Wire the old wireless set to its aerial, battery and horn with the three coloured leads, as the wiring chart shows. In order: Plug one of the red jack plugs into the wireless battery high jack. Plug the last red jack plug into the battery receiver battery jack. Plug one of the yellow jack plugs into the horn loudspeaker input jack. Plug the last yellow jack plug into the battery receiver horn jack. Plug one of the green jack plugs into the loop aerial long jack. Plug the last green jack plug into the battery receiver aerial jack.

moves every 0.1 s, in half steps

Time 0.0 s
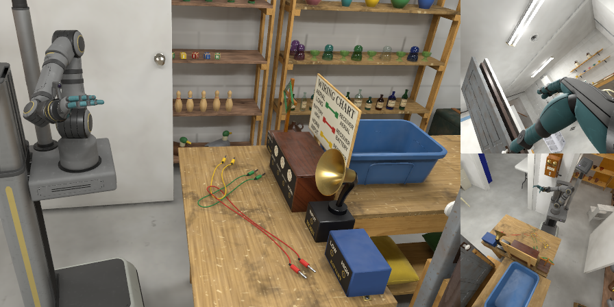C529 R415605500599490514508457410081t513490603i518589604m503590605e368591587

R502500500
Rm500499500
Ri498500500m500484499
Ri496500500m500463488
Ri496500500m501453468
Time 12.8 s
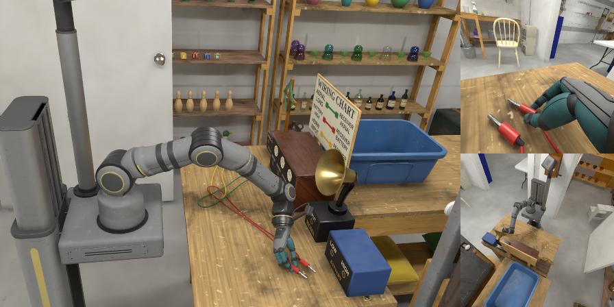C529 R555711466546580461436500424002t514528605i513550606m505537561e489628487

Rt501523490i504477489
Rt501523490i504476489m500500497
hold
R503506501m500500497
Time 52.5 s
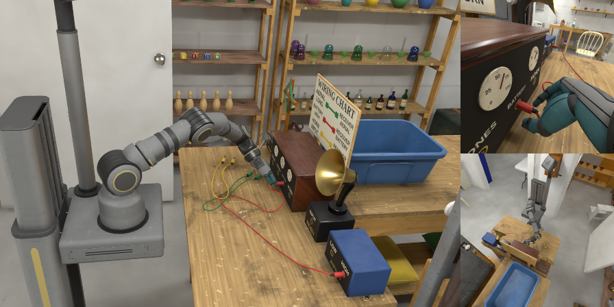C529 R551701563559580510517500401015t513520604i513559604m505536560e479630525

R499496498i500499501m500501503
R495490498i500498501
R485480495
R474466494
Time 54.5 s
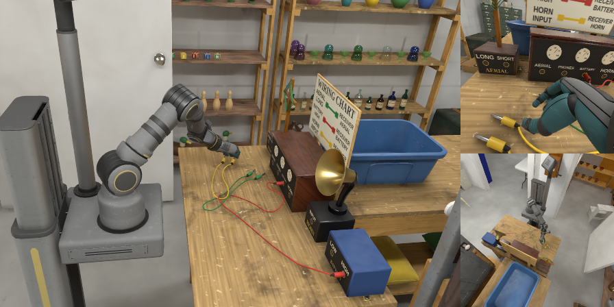C529 R510698604515580558597499476014t513520604i513558605m505537563e468612521

hold
hold
hold
hold
R503504503
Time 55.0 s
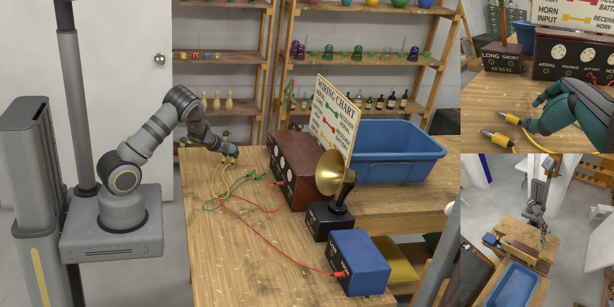C529 R510698605514580559598500478014t513520604i513558605m505537563e469612522

R505510511
R509522522
R511532530501502502500e517542525
R511540532
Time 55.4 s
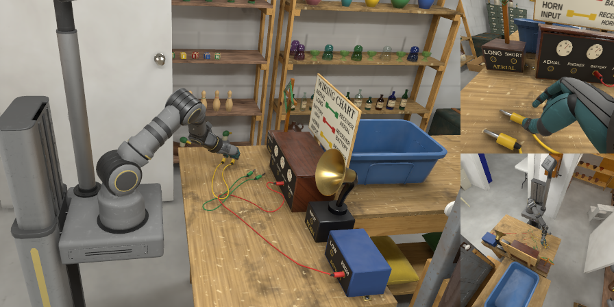C529 R511702609514580559597500477014t513520604i513558605m505537563e470616524

R510542528
R506538519500500500500
R505534511
R503524503
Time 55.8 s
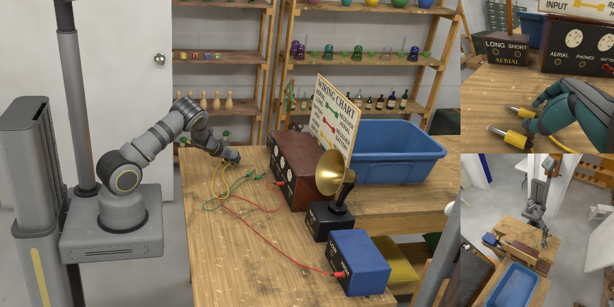C529 R512709612513580559597500477014t513520604i513558605m505537563e472623528

R502516499
hold
hold
R500500500
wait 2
Ri499500500
Rt500504500i500495500
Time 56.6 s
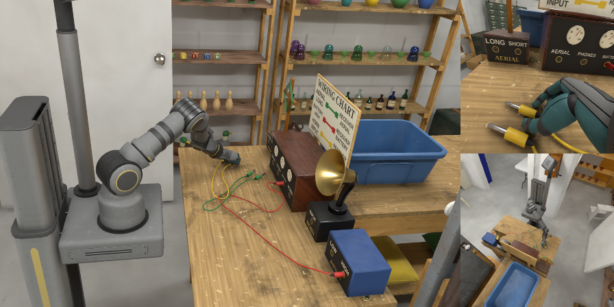C529 R512711612514580559597500477014t513520604i513558605m505537563e472624529

R501502497
R501504497i500494500
R501506497t499503500i500494499
R499506498t499503500i500493499
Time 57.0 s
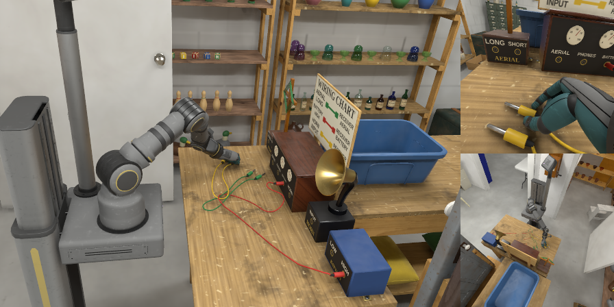C529 R512711612514580559597500477008t513524604i513554606m505537563e473624529

R497508499t499503500
Rt499504500i500495500
R500508500t500503499i501496499
Rt500511496i502488495m500500498
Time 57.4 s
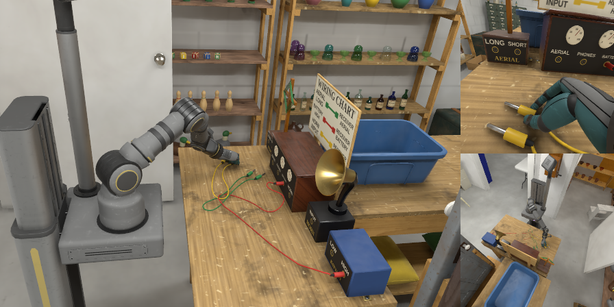C529 R512711612514579559597500477005t514526605i513550606m505537563e473624529

Rt501519493i503481491m500500497
Rt501521491i504480490
Rt501521492m500500497
Ri499480490m500500497
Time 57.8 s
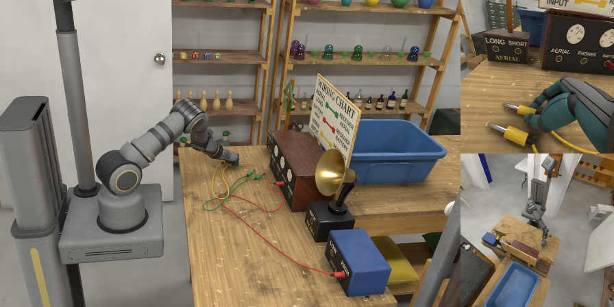C529 R512711612514580559597500477002t514528604i514548605m505537559e473624529

hold
Rm500500497
R502500499
R502490499
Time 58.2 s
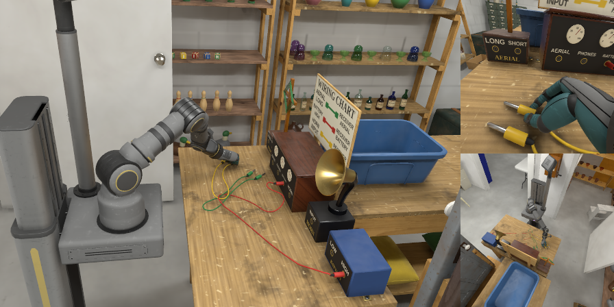C529 R512711612513580559597500477002t515528604i515548605m505537556e473624529

R501468497m500500498
R504446490500504500500t501518494i502483493m500500498
R510434468500510500500t501511497i500490496m500500498
R520438439500518500500t502508497i501492497m500501498
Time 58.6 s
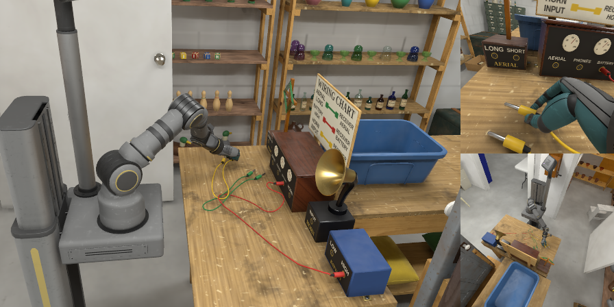C529 R512704611514580559597500475002t513527604i513548605m505537554e471620527

R531450409500528500500
R540464388500536500500t502511496i502489496
R544476373498540501500t501514496i502487495
R548482367498542501500t501516495i502485494
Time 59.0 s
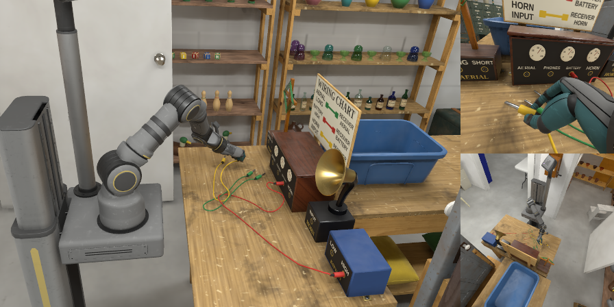C529 R519697594525580555591500458003t514527604i513548605m505538552e469610519

R549486364498542501500t501518494i503483493
R549488364500544500500t502520492i504481491
R549490364500544500500t502520492i504480491e497476456
R549492364500544500500
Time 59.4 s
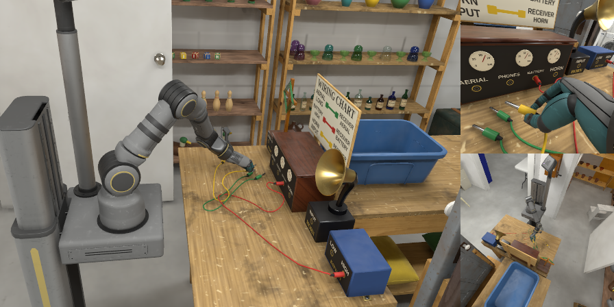C529 R527695571538580547578501437003t514528604i513548605m505538552e468605511

R549496364498542501500
R549498364498542501500t501517494i503483493
R548500367498544501500t501510497i502489496
R548504367498544501500t500508498i501492497
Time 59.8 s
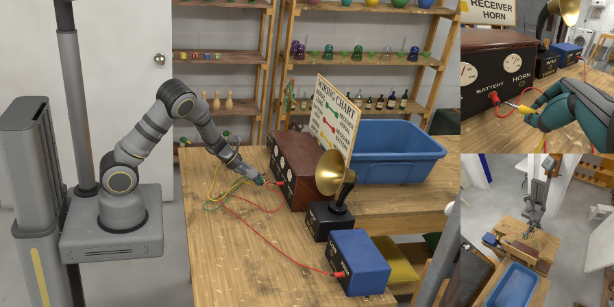C529 R535695548548580537560501420003t514528604i514548605m505538552e467602504

R548506367500544500500
R550508366500542500500
R550510366500542500500
R550512371498542501500
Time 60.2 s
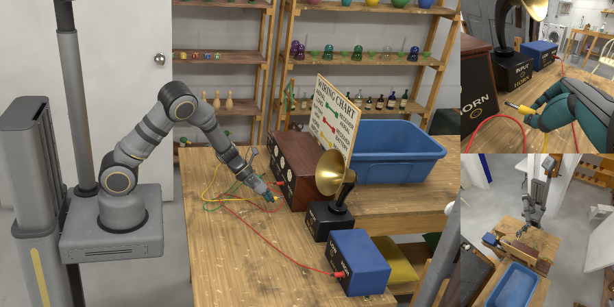C529 R544696525555580524538501408004t514527604i513548605m505538552e469602500

R550516381498538501500
R551518398498534501500
R553520430499524498500
R551518461499514498500
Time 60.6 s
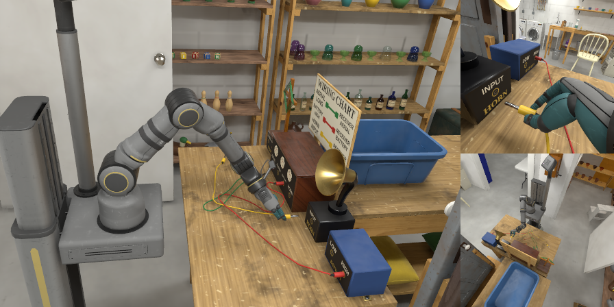C529 R553699507558580511519500402004t513527604i513548605m505538552e474606497

R543516484
R531510496500502500500
R517506499
R509502501
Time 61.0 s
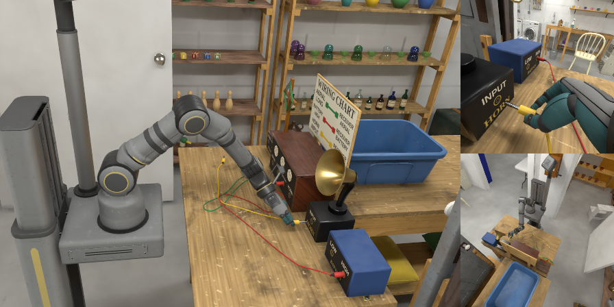C529 R559701505559580510516500401004t513527604i513548605m505538552e478610497

hold
hold
hold
R505500502500500496500
R510500502501500493500
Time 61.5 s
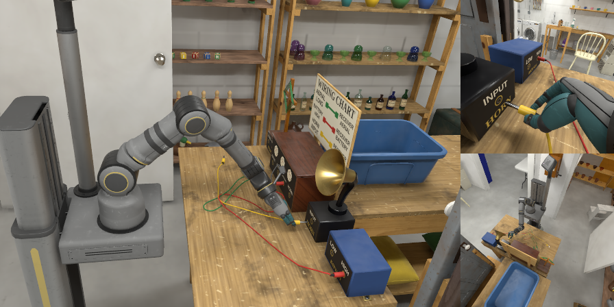C529 R559701505559580510516500401004t513527604i513548605m505538552e478610497

R512500504
R514500503
R514500503
R513500501
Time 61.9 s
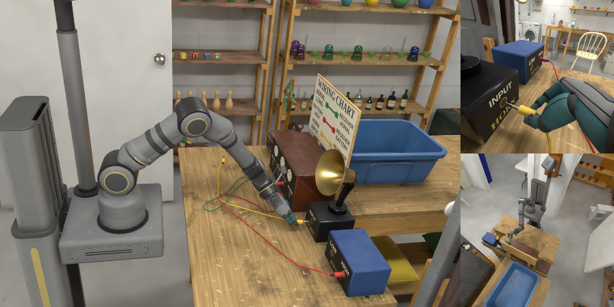C529 R562701506561578510516500401004t513527604i513548605m505538552e479612497

R515500500
R515500500
hold
hold
